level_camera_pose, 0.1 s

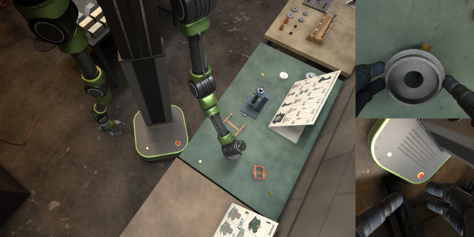R -424 1397 531, 52 84 13, 44 -40 81, 29, tips 0 -24 145, 12 23 147, -12 23 146. L 308 1249 319, 0 100 0, 88 0 48, 69, tips 0 43 145, 12 -44 147, -12 -43 147. Base. Camera 2042, -2 92 40, 100 2 0
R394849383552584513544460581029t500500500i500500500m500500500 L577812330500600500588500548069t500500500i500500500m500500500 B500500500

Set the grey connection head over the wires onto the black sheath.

L578802321500600500588500548055t500477496i500521497m500520497
